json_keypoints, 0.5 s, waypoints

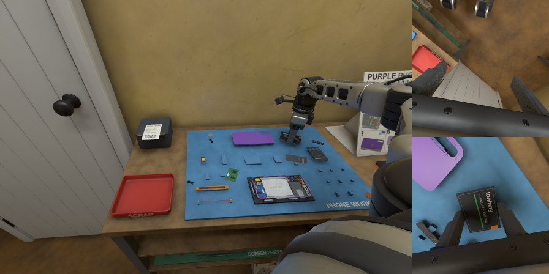R 361 -644 30, 0 0 -100, 48 -88 0, 57. L 300 150 305, 0 0 -100, 0 100 0, 110. Base. Head -35 39. Camera 110 -49 476, 63 -44 -64, -57 -82 0
{"right": {"points": [360.9, -643.6, 150.4, 342.3, -610.0, 30.4, 379.1, -677.7, 30.4]}, "left": {"points": [300.3, 150.1, 425.5, 300.2, 215.0, 305.5, 300.3, 85.0, 305.5]}, "base": [0.0, 0.0, 0.000], "head": [-0.611, 0.689]}

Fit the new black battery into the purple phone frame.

{"right": {"points": [360.0, -638.0, 162.4, 342.9, -606.5, 42.3, 376.5, -670.0, 42.4]}, "left": {"points": [299.5, 150.4, 425.4, 299.5, 215.3, 305.4, 299.6, 85.3, 305.4]}, "head": [-0.609, 0.689]}
